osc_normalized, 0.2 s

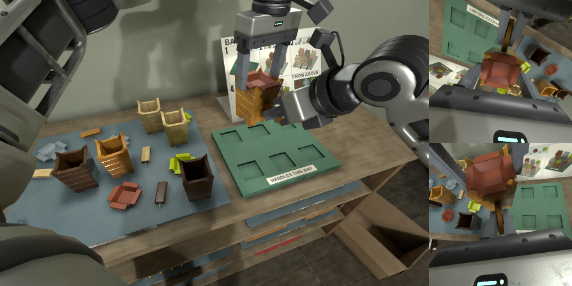R 471 76 1090, 37 59 -71, 84 -55 -2, 13. L 505 127 1140, -2 0 -100, -84 55 1, 77. Base. Head 26 45. Camera 113 36 1339, 63 32 -71, 45 -90 0

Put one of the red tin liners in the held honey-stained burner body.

[0.000, 0.000, 0.000, 0.000, 0.000, 0.000, 1.00, 0.000, 0.000, 0.000, 0.000, 0.000, 0.000, -0.78, 0.000, 0.000, 0.000, 0.000, 0.000]
